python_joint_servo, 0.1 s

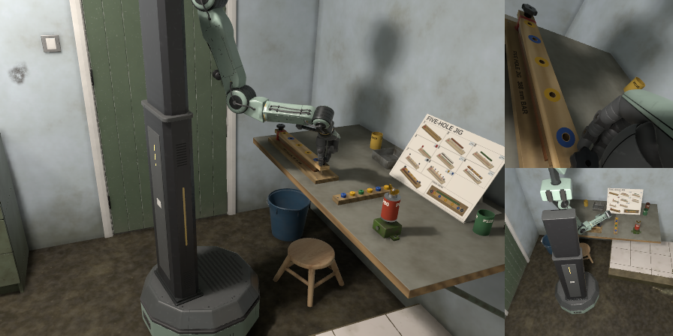R joints 57 14 79 39 -92 -88, 438 -316 93, 3 2 -100, 85 53 3, 35, tips 19 23 149, 31 78 150, 8 76 151, -14 48 80. Torso joints 828. Base. Camera -722 -1588 854, 48 76 -43, 85 -53 2
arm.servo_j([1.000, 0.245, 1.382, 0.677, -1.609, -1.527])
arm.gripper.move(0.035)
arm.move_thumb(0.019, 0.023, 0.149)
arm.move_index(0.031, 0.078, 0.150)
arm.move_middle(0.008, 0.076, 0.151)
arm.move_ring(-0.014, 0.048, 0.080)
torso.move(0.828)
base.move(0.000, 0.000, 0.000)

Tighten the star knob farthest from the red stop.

arm.servo_j([1.001, 0.245, 1.382, 0.676, -1.610, -1.528])
arm.gripper.move(0.016)
arm.move_thumb(0.021, 0.050, 0.143)
arm.move_index(0.029, 0.064, 0.146)
arm.move_middle(0.008, 0.065, 0.145)
arm.move_ring(-0.014, 0.048, 0.076)
